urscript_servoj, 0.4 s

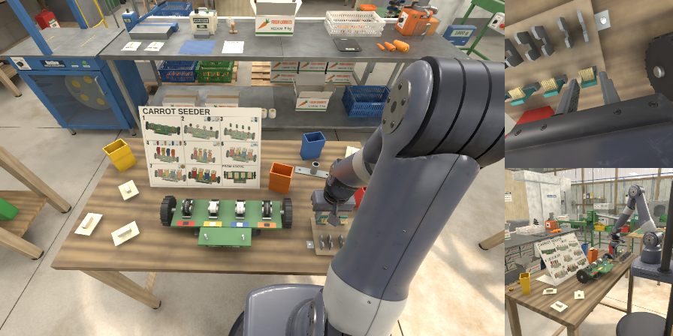R joints 11 30 116 0 32 -13, 380 -63 61, 3 0 -100, -2 100 -1, 35. Torso joints 534. Base. Camera 18 156 716, 65 2 -76, 4 -100 0
servoj([0.1962, 0.5199, 2.0254, 0.0039, 0.5626, -0.2193])
rq_move(175)
set_torso([0.534])
set_base([0.000, 0.000, 0.0000])

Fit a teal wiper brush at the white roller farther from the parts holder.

servoj([0.1946, 0.5234, 2.0214, 0.0053, 0.5662, -0.2166])
rq_move(255)
set_base([0.000, 0.000, -0.0004])
